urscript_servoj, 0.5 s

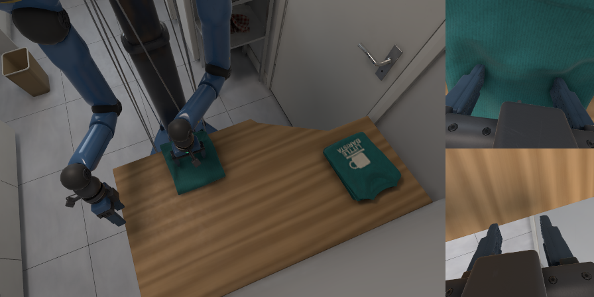R joints 18 -5 121 13 -98 -106, 448 -285 91, 34 12 -93, 94 1 34, 55. L joints -43 -6 112 0 -106 -139, 309 3 23, 1 0 -100, 3 100 0, 94. Torso joints 696. Base. Camera 763 8 987, -42 12 -90, 36 93 -4
servoj([0.3171, -0.0877, 2.1044, 0.2247, -1.7172, -1.8519]) # right
rq_move(106) # right
servoj([-0.7513, -0.1125, 1.9594, -0.0063, -1.8436, -2.4175]) # left
rq_move(0) # left
set_torso([0.696])
set_base([0.000, 0.000, 0.0000])

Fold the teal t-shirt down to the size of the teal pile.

servoj([-0.7644, -0.1332, 1.9752, 0.0027, -1.8383, -2.4106]) # left
